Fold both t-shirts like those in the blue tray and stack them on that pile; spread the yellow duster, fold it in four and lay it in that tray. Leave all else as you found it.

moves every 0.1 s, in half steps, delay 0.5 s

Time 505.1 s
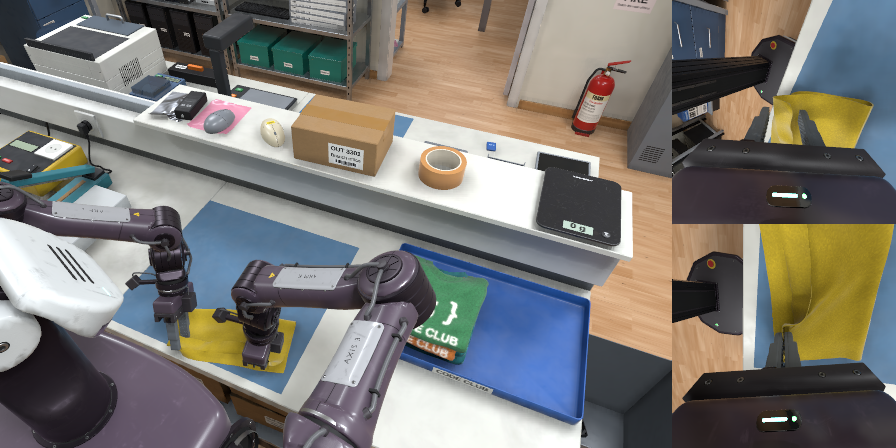C546 R455739374491600501519500598002e518632344 L406738386502588453510546588041e348636390

L501498496
hold
hold
L501496496
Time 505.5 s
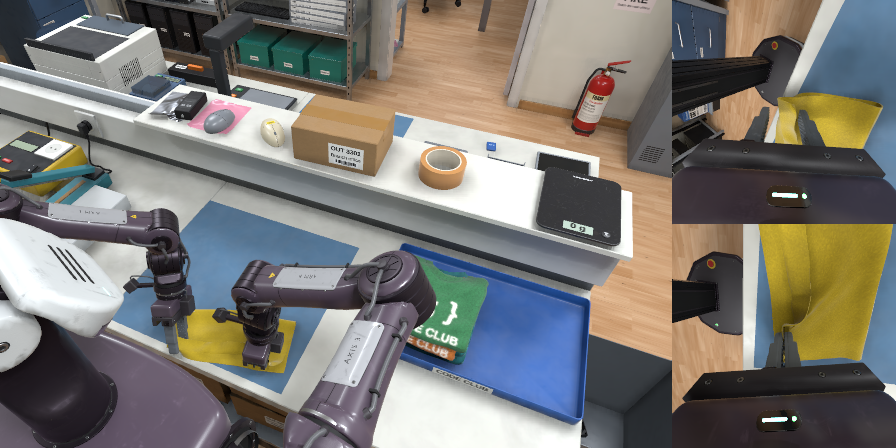C546 R455739374491600501519500598002e518632344 L406737383502588453510546588041e347636389

L501494496
L501492494
L500492494
L500490492
L500490492
L500490492
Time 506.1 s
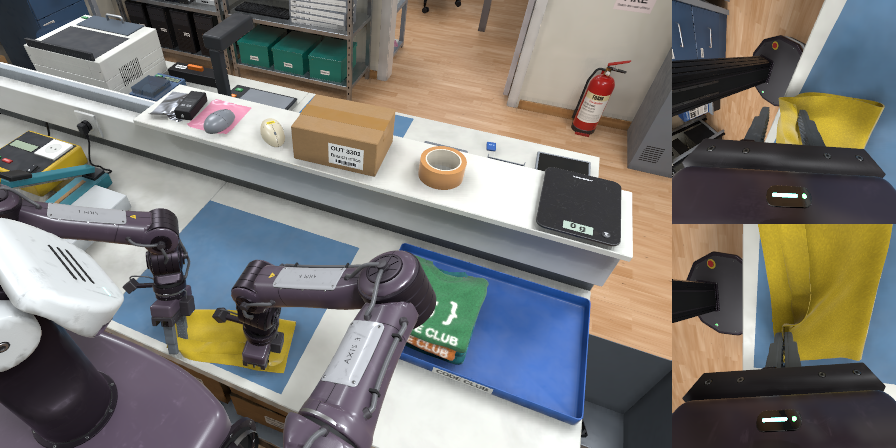C546 R455739374491600501519500598002e518632344 L406737383502588453510546588041e347636389

L499490489
L499492489
L501494490
L502494490
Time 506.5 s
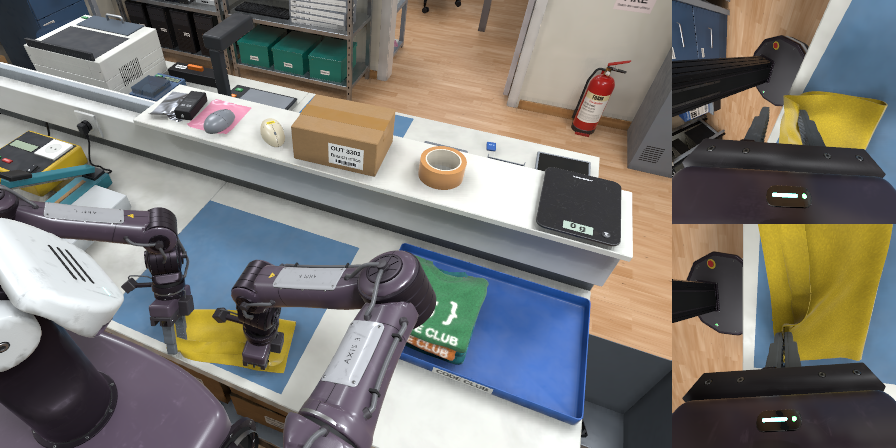C546 R455739374491600501519500598002e518632344 L406735382502588453510546588041e346636388

L500494492
hold
hold
hold
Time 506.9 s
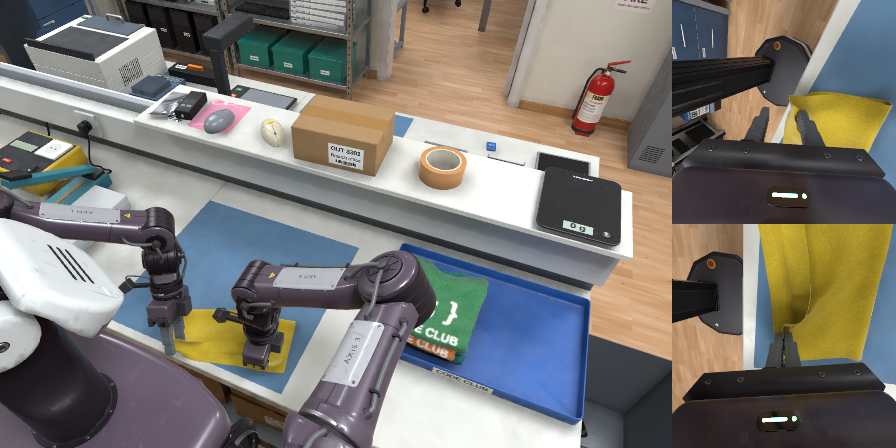C546 R455739374491600501519500598002e518632344 L405734380502588453510546588041e344635388

hold
L500502498508500500494
L501506496515500500489
L501506496517500498500
L498506500519500497484
L500506502519500497500
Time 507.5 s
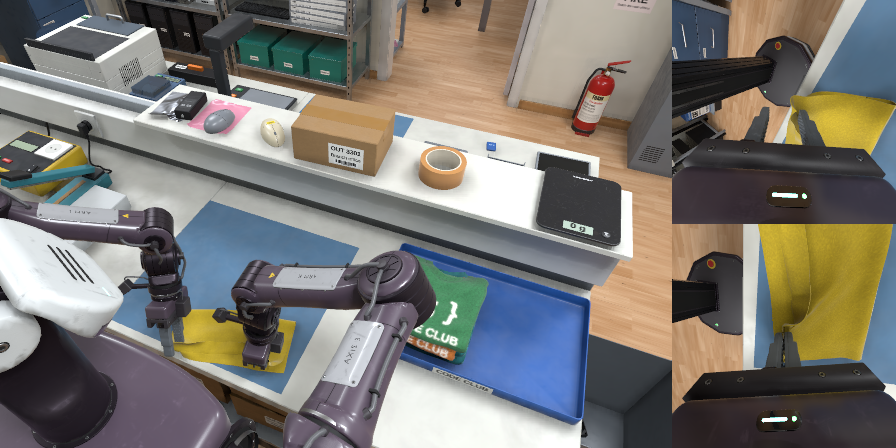C546 R455739374491600501519500598002e518632344 L405733379502588453510546588041e344635387

L500506500519500499495
L500506502519500499500
L501504502517500498495
L502502500511500499492
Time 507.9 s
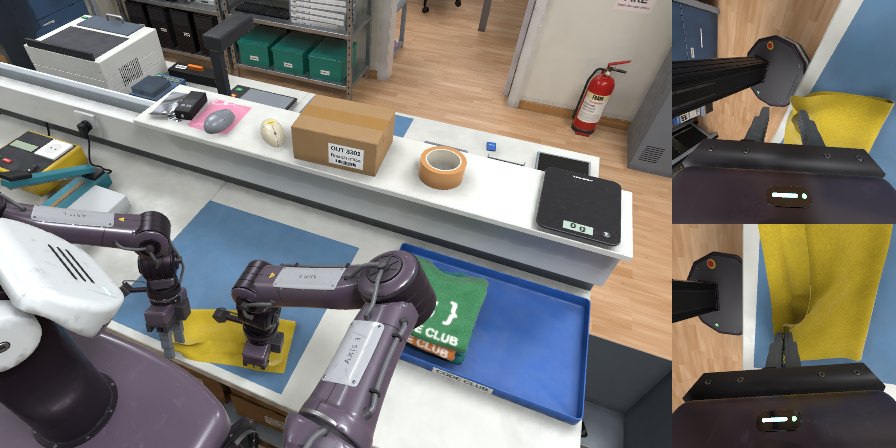C546 R455739374491600501519500598002e518632344 L405734379502592461511539592038e341635386

L502500500504500499493
L501500502500500500497
L501500504500500500497
hold
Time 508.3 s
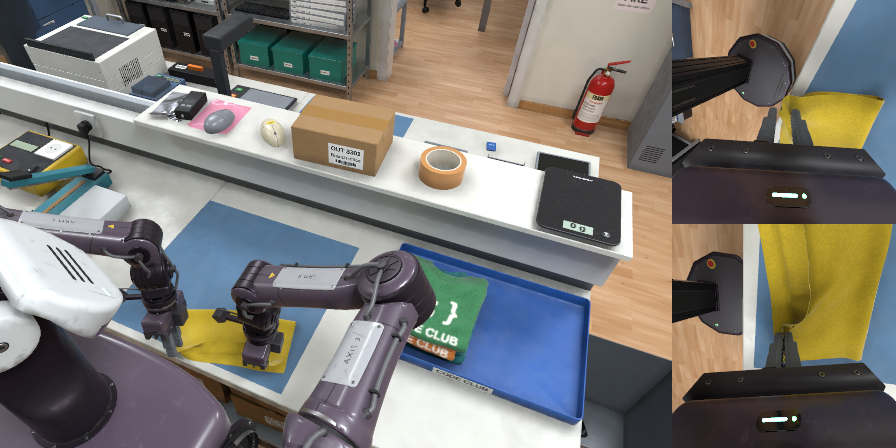C546 R455739374491600501519500598002e518632344 L405736380504597475511525596020e338635383

L502500500
L501500502
L501500502
L501500502
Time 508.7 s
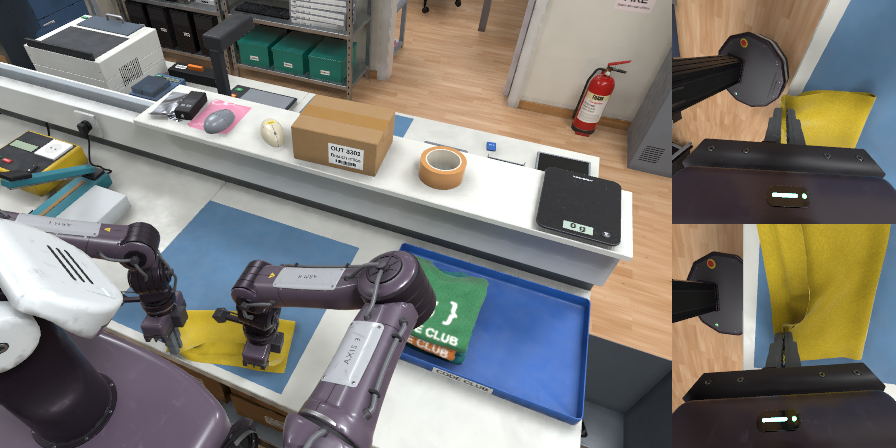C546 R455739374491600501519500598002e518632344 L405737381505598479511520597007e337636383

hold
hold
L500498498
hold
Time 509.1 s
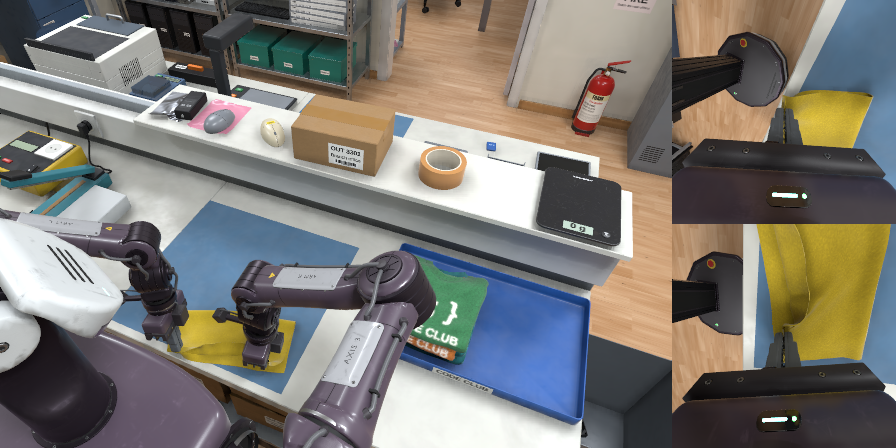C546 R455739374491600501519500598002e518632344 L405737382505598479511520597002e337636383

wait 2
R504492499502498500500 L500494498504502499500
R508482500 L500488500511504499500
R509476498504498499500 L498482500515506498500
R509474498 L498478500515506498500
R510472502504498499500 L498476500513504499500
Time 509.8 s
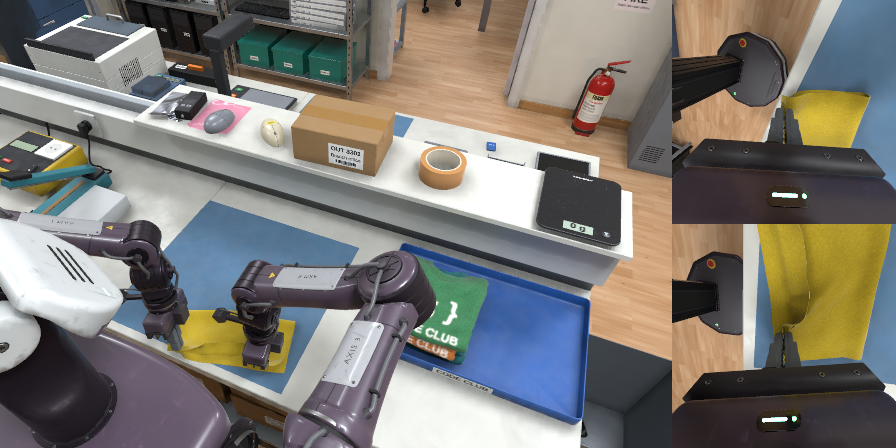C546 R455739374491600501519500598002e518632344 L405737383505598479511520597002e338636383

R509470504 L498476501513502499500
R509470506502498499500 L499476504513500499500e490490491
R508470508e503478495 L500474506511500499500e493486496
R508468508502500500500e506476493 L501470511511500499500
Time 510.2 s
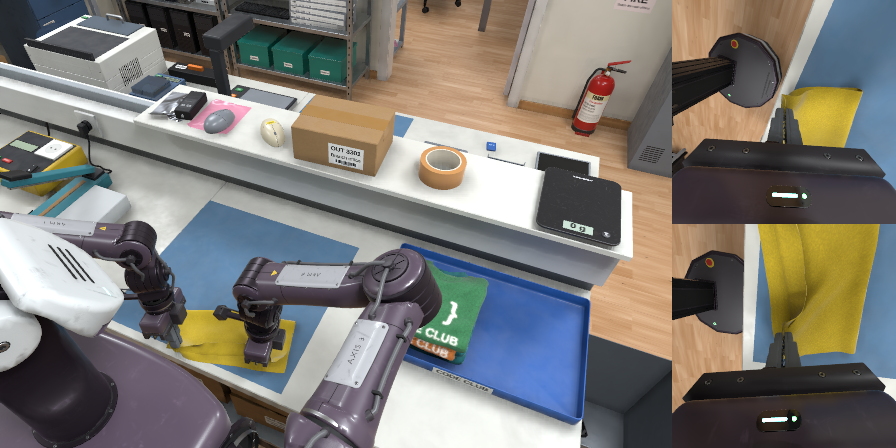C546 R456736374492600504517498599002e520630343 L405734383506599487515512598002e335635382

R507468512504500501500 L501468511511500499500
R507470512 L501470511509498498500
R507472512502498499500 L501472511509498498500
R506476510 L502478509
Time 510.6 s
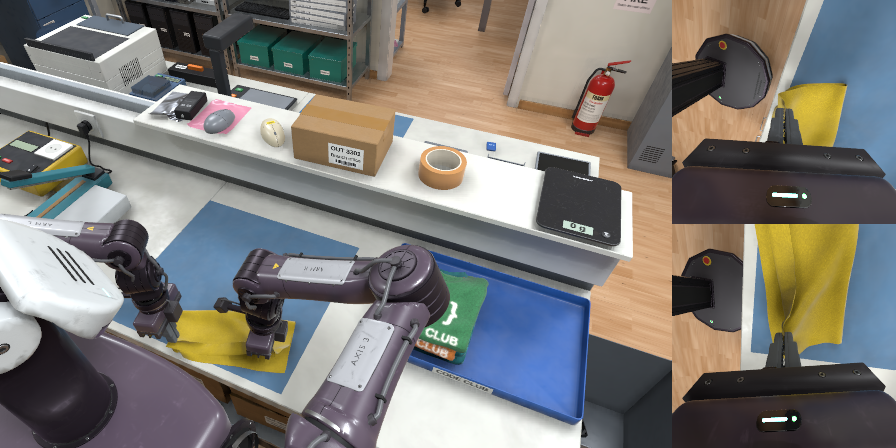C546 R458730376492600505516496599002e521627342 L404729384506600496516503599002e332633379

R504482507 L502482507504500501500
R503490503502500500500 L501490502
L500496498502500500500
R500498498
